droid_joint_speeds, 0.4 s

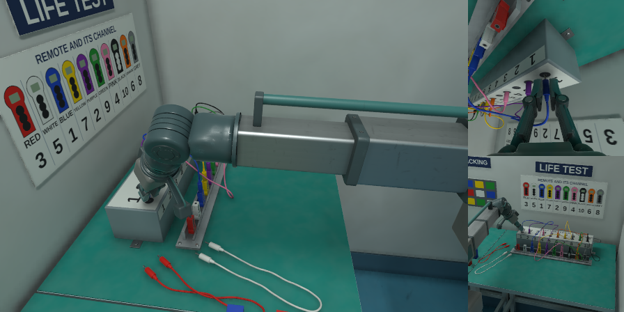R joints -93 93 141 141 -24 -67 47, 97 844 129, 36 46 -81, -77 64 2, 11. Torso joints 579. Base. Camera -385 571 538, 83 15 -53, 16 -99 -4

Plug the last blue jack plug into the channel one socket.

[0.00, -0.03, 0.000, 0.000, -0.01, 0.03, 0.01, 1.00, 0.000, 0.000, 0.000, 0.000]
